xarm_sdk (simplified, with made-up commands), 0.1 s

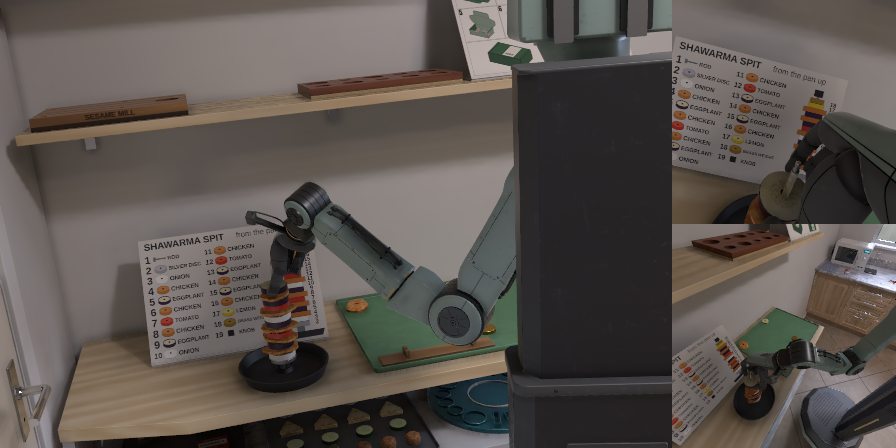R 360 567 1085, 0 36 -93, 100 9 3, 35, tips 21 20 139, 20 94 141, 8 54 77, -14 51 69. Base. Camera -1034 226 1617, 95 13 -28, 11 -99 -9
arm.set_servo_cartesian([359.7, 567.1, 1084.8, 178.1, -21.3, 96.1])
arm.set_gripper_position(255)
arm.move_thumb(21.0, 20.0, 138.8)
arm.move_index(20.0, 93.7, 141.0)
arm.move_middle(8.1, 53.7, 77.3)
arm.move_ring(-14.1, 51.1, 69.2)
base.move(0.0, 0.0, 0.0)

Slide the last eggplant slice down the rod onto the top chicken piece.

arm.set_servo_cartesian([359.5, 567.0, 1081.9, 178.1, -21.1, 96.1])
arm.set_gripper_position(308)
arm.move_thumb(19.0, 13.0, 142.8)
arm.move_index(19.4, 97.2, 143.1)
arm.move_middle(8.1, 51.7, 86.3)
arm.move_ring(-14.2, 50.3, 74.6)
base.move(-0.2, -0.1, 0.0)
